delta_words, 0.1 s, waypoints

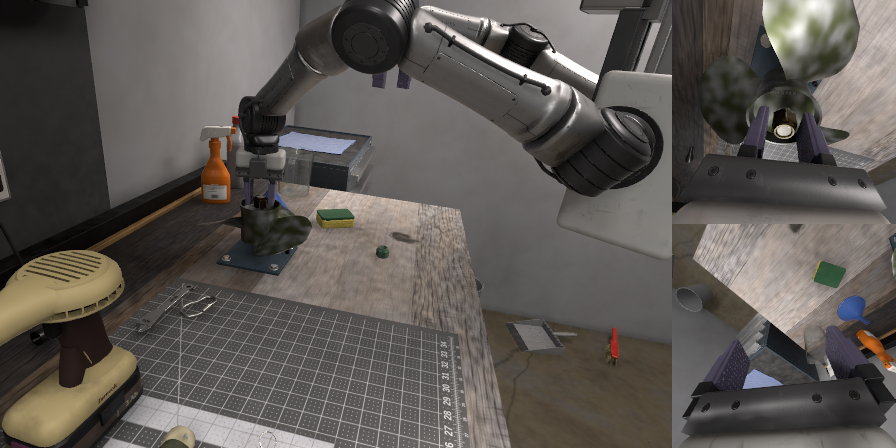R 156 59 1157, 0 100 0, -72 0 -69, 94. L -135 297 822, 0 100 0, 100 0 1, 36. Camera 438, 4 38 92, 100 -9 0

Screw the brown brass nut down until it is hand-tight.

R right 0 L near 1 ccw 2 close 15
